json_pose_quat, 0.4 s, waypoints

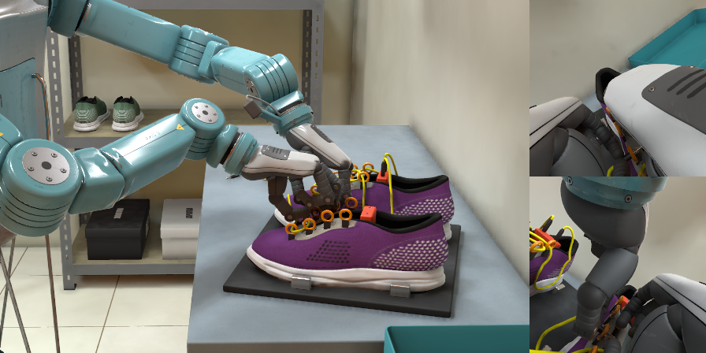R 613 42 95, 40 12 -91, 91 3 41, 7, tips 18 31 106, 18 63 108, 6 43 74. L 612 71 90, -4 -30 -95, -100 2 3, 0, tips 18 -36 106, 19 -52 108, 7 -45 63. Base. Camera 834 -1166 555, -23 92 -31, 97 24 1
{"right": {"position": [0.613, 0.042, 0.095], "rotation": [0.106, 0.670, 0.711, 0.186], "gripper": 0.007, "thumb": [0.018, 0.031, 0.106], "index": [0.018, 0.063, 0.108], "middle": [0.006, 0.043, 0.074]}, "left": {"position": [0.612, 0.071, 0.090], "rotation": [0.122, 0.693, -0.704, 0.095], "gripper": 0.000, "thumb": [0.018, -0.036, 0.106], "index": [0.019, -0.052, 0.108], "middle": [0.007, -0.045, 0.063]}, "base": [0.000, 0.000, 0.000]}

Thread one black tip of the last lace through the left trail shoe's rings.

{"right": {"position": [0.614, 0.043, 0.094], "thumb": [0.018, 0.032, 0.106], "middle": [0.006, 0.044, 0.073]}, "left": {"position": [0.612, 0.069, 0.090], "thumb": [0.020, -0.046, 0.102], "index": [0.022, -0.040, 0.099], "middle": [0.007, -0.044, 0.064]}}
